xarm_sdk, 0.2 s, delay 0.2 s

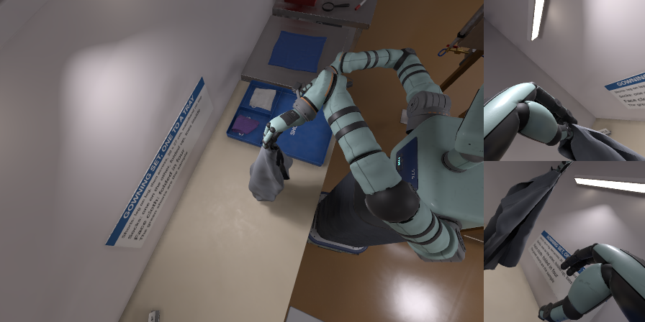R 431 -267 386, 37 48 -80, 62 51 59, 58, tips 13 4 105, 18 75 105, 3 74 105. L 525 96 641, 34 38 -86, -56 -65 -51, 0, tips 5 -32 104, 18 -39 104, 4 -46 106. Base. Camera 466 385 1213, 18 -35 -92, -96 -25 -10
right.set_servo_cartesian([430.7, -266.7, 386.4, 143.4, -6.5, 134.0])
right.set_gripper_position(610)
right.move_thumb(12.7, 4.1, 104.5)
right.move_index(17.7, 74.6, 105.4)
right.move_middle(3.3, 74.4, 105.3)
left.set_servo_cartesian([525.4, 96.4, 640.8, -149.4, -0.2, -41.0])
left.set_gripper_position(0)
left.move_thumb(5.3, -32.1, 103.6)
left.move_index(17.7, -39.0, 104.1)
left.move_middle(3.6, -45.6, 106.2)
base.move(0.0, 0.0, 0.0)

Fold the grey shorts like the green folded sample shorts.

right.set_servo_cartesian([434.3, -236.9, 389.3, 139.6, -10.8, 127.7])
right.set_gripper_position(605)
right.move_thumb(12.7, 4.4, 104.5)
right.move_index(17.8, 74.5, 105.4)
right.move_middle(3.3, 74.7, 105.3)
left.set_servo_cartesian([528.6, 103.1, 635.0, -152.4, -0.5, -34.4])
left.move_thumb(18.5, -72.3, 77.8)
left.move_index(14.8, -15.9, 88.6)
left.move_middle(4.1, -27.8, 95.7)
base.move(0.0, -0.2, 0.0)
